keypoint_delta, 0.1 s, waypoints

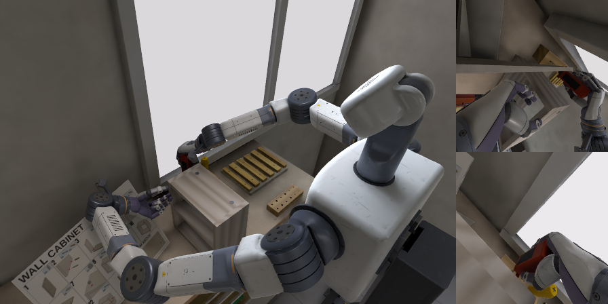R -130 832 908, -4 100 3, -85 -5 53, 36, tips 16 18 124, 19 69 125, 5 68 125, -12 63 122, -28 64 109. L -182 791 726, 87 -20 45, -13 -98 -17, 37, tips 15 -21 124, 23 -73 125, 7 -72 125, -10 -41 66, -21 -39 60. Base. Camera 1031, 2 64 77, 100 -4 0

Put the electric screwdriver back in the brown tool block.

R500540499487498508511500493t502535489i500477492m500484493r500500501l500500500 L500498500500498499500507501t500500500i500499500m500500500r500500499l499500500 B500499500
